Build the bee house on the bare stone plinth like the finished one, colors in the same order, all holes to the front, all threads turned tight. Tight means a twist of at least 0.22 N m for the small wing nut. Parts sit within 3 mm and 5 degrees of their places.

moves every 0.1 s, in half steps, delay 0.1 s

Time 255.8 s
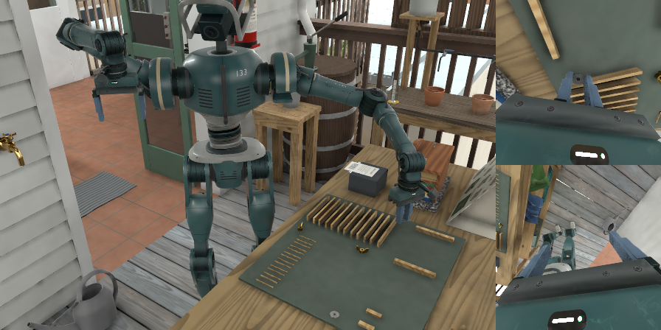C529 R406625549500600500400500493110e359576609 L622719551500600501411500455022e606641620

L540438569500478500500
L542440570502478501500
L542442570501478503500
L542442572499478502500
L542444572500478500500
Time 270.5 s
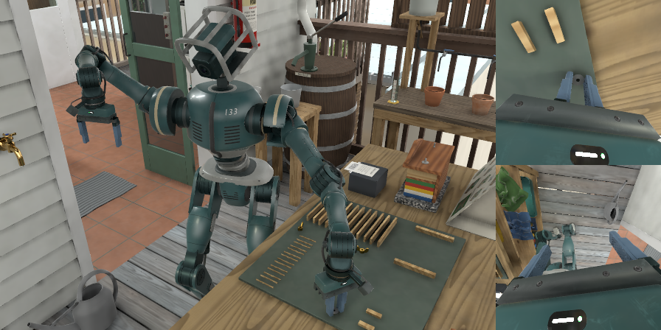C529 R379654570499600500404500529110e357605642 L552727461500600500409500458022e555673536

L577464543
L589476552
L589480557500498500500
L588480559
L589480561
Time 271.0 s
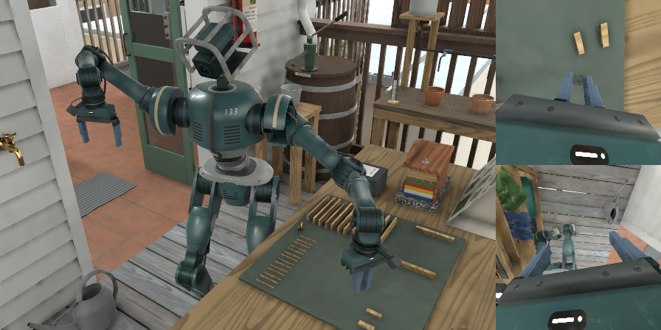C529 R379654570500600500404500529110e357605642 L572718472500600500409500458022e575672547

L587482560
L585480562
L583480565
L582480569502498501500
L580480568
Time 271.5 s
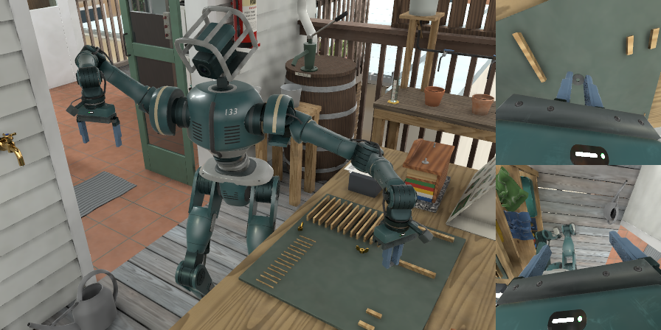C529 R379654570500600500404500529110e357605642 L596712489500600500410500457022e592666564

L576480571
L576480573
L574480577
L570480577
L570478581500498500500
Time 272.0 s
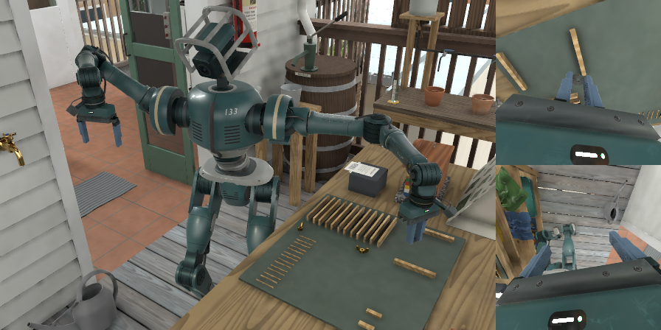C529 R379654570500600500404500529110e357605642 L617707508500600500410500456022e601648582

L566478580
L566478582
L562478585
L561478588e497472553
L558478589502498501500
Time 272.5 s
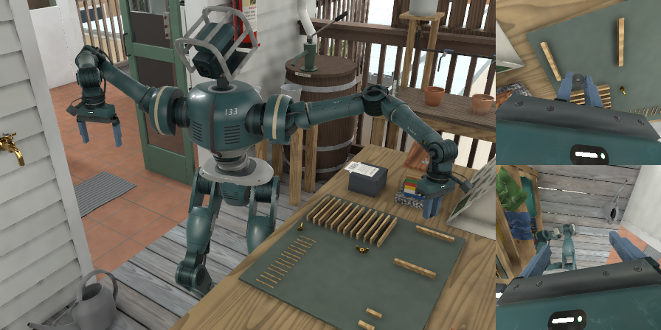C529 R379654570500600500404500529110e357605642 L635701530500600500410500455022e601631596

L555480590
L552480593
L548478594
L546478593
L544478597500498500500
